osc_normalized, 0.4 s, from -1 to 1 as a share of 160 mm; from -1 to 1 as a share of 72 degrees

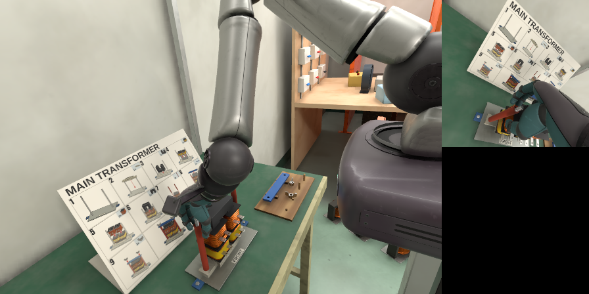R 420 177 155, 1 -3 -100, 98 -21 2, 31, tips 15 24 124, 24 69 125, 7 70 125, -10 40 66, -22 39 60. Base. Camera 111 461 539, 55 -73 -42, -82 -55 -12

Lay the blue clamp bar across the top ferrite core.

[-0.005, -0.066, 0.254, 0.000, 0.001, 0.007, 0.21, -0.001, -0.033, 0.002, 0.000, 0.040, -0.005, 0.000, 0.037, 0.000, 0.000, 0.000, 0.000, 0.000, 0.000, 0.000, 0.000, 0.000, 0.000]
